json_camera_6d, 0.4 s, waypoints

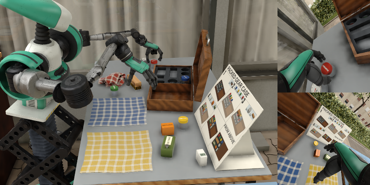R 12 -36 1497, 3 89 46, 98 6 -19, 96, tips 15 -12 123, 21 106 124, 4 106 125, -13 107 122, -28 104 102. L 99 -210 2203, 11 87 48, -96 22 -19, 59, tips 15 -10 124, 24 -84 125, 6 -84 125, -10 -40 66, -21 -39 60. Base. Camera 1702, -3 -89 -46
{"right": {"position": [0.012, -0.036, 1.497], "rotation": [0.197, -0.457, 0.868, 0.980, 0.065, -0.188], "gripper": 0.096, "thumb": [0.015, -0.012, 0.123], "index": [0.021, 0.106, 0.124], "middle": [0.004, 0.106, 0.125], "ring": [-0.013, 0.107, 0.122], "little": [-0.028, 0.104, 0.102]}, "left": {"position": [0.099, -0.210, 2.203], "rotation": [0.269, 0.435, -0.859, -0.957, 0.219, -0.189], "gripper": 0.059, "thumb": [0.015, -0.010, 0.124], "index": [0.024, -0.084, 0.125], "middle": [0.006, -0.084, 0.125], "ring": [-0.010, -0.040, 0.066], "little": [-0.021, -0.039, 0.060]}, "base": [0.000, 0.000, 0.000]}

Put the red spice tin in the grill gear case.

{"right": {"position": [0.012, -0.036, 1.497], "rotation": [0.197, -0.457, 0.868, 0.980, 0.066, -0.188], "gripper": 0.096, "thumb": [0.015, -0.012, 0.123], "index": [0.021, 0.106, 0.124], "middle": [0.004, 0.106, 0.125], "ring": [-0.013, 0.107, 0.122], "little": [-0.028, 0.104, 0.102]}, "left": {"position": [0.099, -0.202, 2.207], "rotation": [0.277, 0.433, -0.857, -0.955, 0.222, -0.196], "gripper": 0.059, "thumb": [0.015, -0.010, 0.124], "index": [0.024, -0.084, 0.125], "middle": [0.006, -0.084, 0.125], "ring": [-0.010, -0.040, 0.066], "little": [-0.021, -0.039, 0.060]}, "base": [0.000, 0.000, 0.000]}
